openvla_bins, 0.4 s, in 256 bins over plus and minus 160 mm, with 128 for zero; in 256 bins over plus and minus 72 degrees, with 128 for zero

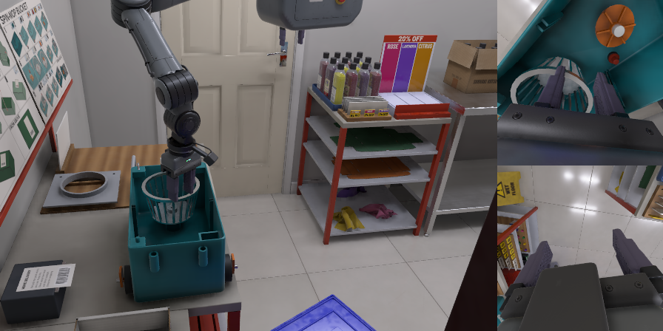R 200 -579 2025, -4 88 48, 86 -22 47, 94. L -178 70 1134, -9 86 50, -63 34 -70, 44. Base. Camera 795, 4 -88 -48

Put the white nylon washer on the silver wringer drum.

128 128 128 128 128 128 255 130 77 180 132 113 126 119 128 128 128
